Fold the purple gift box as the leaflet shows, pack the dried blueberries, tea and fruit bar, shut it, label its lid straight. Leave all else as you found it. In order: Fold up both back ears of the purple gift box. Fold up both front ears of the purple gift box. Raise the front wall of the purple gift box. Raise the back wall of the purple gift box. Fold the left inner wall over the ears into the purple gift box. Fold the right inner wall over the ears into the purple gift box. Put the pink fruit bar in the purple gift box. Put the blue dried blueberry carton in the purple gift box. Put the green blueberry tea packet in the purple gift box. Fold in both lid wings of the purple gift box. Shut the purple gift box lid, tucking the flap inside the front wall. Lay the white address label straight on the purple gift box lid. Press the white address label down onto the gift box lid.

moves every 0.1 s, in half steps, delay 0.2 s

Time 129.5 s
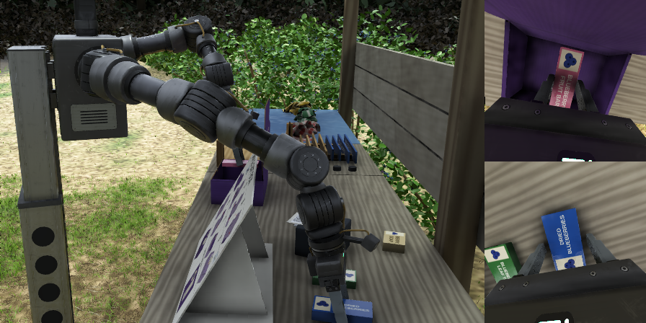C515 R546638471525597494476500403077e477544504 L497614659526597497489500401041e460511707

R500498500500500500497
hold
R500500500500500500497
hold
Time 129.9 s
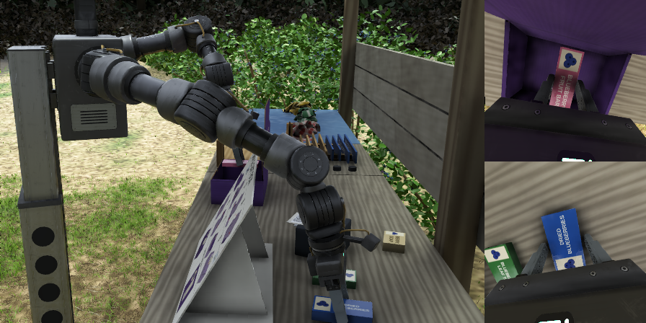C515 R546638471525597494476500403071e478544504 L497614659526597497489500401041e460511707

R497500501500500500497
hold
R500498500500500500497
hold
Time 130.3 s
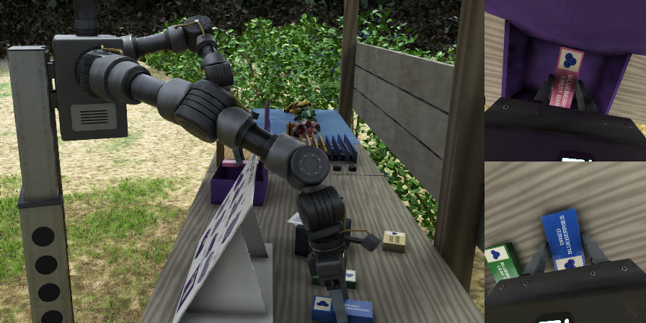C515 R546638471525597494476500403065e478544504 L497614659526597497489500401041e460511707

R500500500500500500497
hold
R500498500500500500497
hold
